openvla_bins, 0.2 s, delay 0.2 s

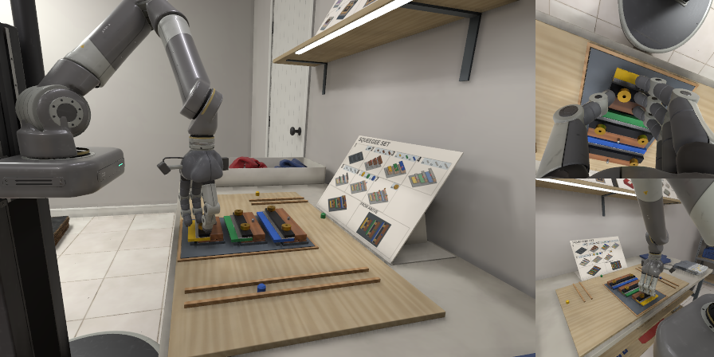R -160 101 714, -4 97 23, -52 -21 82, 32, tips 0 -29 176, 30 26 178, 0 26 178, -30 27 178. Base. Camera 341, 4 -97 -23

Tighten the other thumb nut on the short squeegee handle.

129 117 126 128 119 126 52 128 128 128 128 128 128 128 128 128 128 128 128 128 128 128
